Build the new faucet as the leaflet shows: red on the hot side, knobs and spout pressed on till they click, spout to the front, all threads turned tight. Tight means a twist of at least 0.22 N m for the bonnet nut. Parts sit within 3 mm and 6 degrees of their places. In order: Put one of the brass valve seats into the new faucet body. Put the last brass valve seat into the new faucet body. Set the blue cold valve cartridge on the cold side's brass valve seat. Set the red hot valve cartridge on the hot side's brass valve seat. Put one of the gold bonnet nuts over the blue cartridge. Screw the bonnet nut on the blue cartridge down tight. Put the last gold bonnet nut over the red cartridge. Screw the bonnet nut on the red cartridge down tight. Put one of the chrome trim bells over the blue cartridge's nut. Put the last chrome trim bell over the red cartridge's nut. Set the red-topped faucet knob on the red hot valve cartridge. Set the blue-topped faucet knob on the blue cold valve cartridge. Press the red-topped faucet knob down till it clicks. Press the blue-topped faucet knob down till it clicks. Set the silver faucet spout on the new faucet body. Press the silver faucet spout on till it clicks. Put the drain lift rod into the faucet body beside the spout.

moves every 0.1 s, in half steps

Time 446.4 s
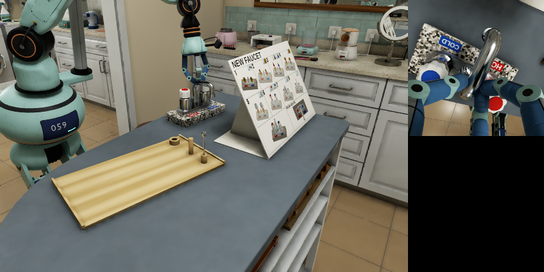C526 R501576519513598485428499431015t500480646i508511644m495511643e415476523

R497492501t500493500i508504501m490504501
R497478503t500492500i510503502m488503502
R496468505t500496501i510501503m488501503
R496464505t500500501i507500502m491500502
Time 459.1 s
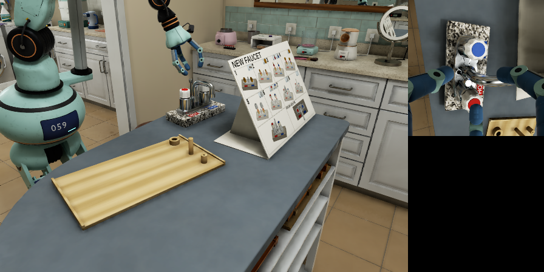C526 R493564529542591499538481409064t500459646i534520647m466520647e394462522

R486426542495490485500
R489444536498492489500i502501500
R494470521
hold
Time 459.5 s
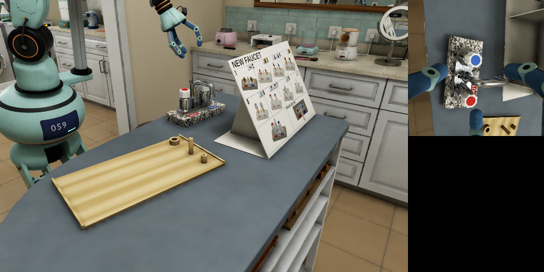C526 R491552537550587499541476412074t500455647i538523646m461523647e384457523

R502500501500498500500
hold
hold
hold
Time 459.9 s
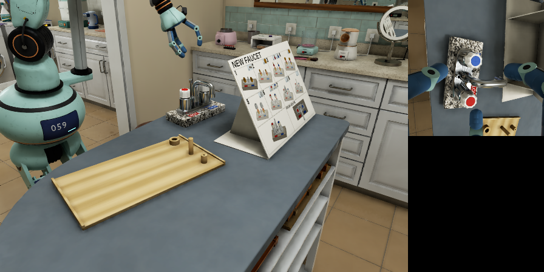C526 R491552537550587499541476412074t500455647i539523646m461523647e384457523

hold
hold
hold
hold
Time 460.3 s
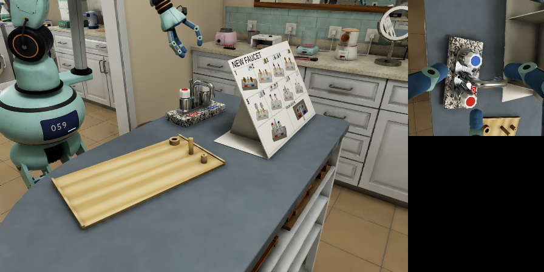C526 R491552537550587499541476412074t500455647i539523646m461523647e384457523

hold
hold
hold
hold
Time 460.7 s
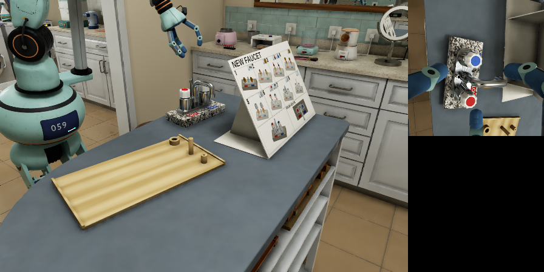C526 R491552537550587499541476412074t500455647i539523646m461523647e384457523

done
